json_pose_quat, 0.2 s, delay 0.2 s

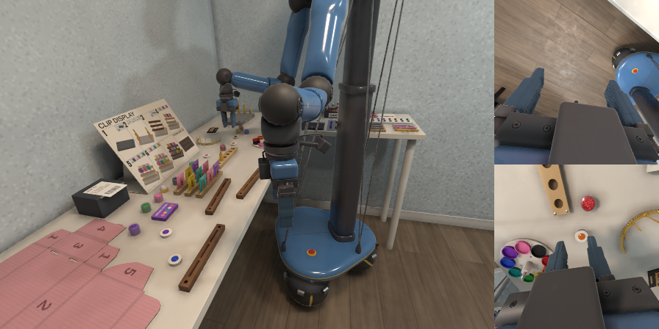R 453 -74 122, 0 -1 -100, 93 -36 0, 33. L 307 677 146, 0 0 -100, 0 -100 0, 94. Base. Camera 373 1142 473, 1 -90 -43, -100 3 -7
{"right": {"position": [0.453, -0.074, 0.122], "rotation": [0.004, 0.826, 0.564, -0.003], "gripper": 0.033}, "left": {"position": [0.307, 0.677, 0.146], "rotation": [0.000, -1.000, 0.000, 0.000], "gripper": 0.094}, "base": [0.000, 0.000, 0.000]}

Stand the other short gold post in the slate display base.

{"right": {"position": [0.475, 0.026, 0.121], "rotation": [0.002, 0.824, 0.567, 0.001]}}
